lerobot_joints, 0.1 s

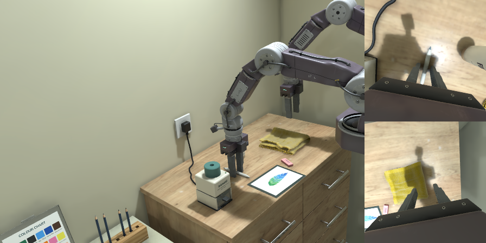R joints -9 51 88 -6 41 11, 493 -137 121, 1 -7 -100, 4 -100 7, 51. L joints 8 69 78 0 33 -7, 502 249 12, 0 0 -100, 2 -100 0, 33. Torso joints 767. Camera -308 1177 762, 70 -60 -39, -68 -72 -12
{"right_j1.pos": -9.1, "right_j2.pos": 50.8, "right_j3.pos": 87.9, "right_j4.pos": -6.3, "right_j5.pos": 41.4, "right_j6.pos": 11.3, "right_grip.pos": 46, "left_j1.pos": 8.0, "left_j2.pos": 68.9, "left_j3.pos": 77.8, "left_j4.pos": 0.2, "left_j5.pos": 33.3, "left_j6.pos": -7.2, "left_grip.pos": 30, "t1.pos": 767.4}

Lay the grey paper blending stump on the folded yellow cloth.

{"right_j1.pos": -1.7, "right_j2.pos": 48.8, "right_j3.pos": 90.3, "right_j4.pos": -2.9, "right_j5.pos": 40.8, "right_j6.pos": 1.3, "right_grip.pos": 46, "left_j1.pos": 8.0, "left_j2.pos": 68.9, "left_j3.pos": 77.8, "left_j4.pos": 0.2, "left_j5.pos": 33.3, "left_j6.pos": -7.1, "left_grip.pos": 30, "t1.pos": 767.4}
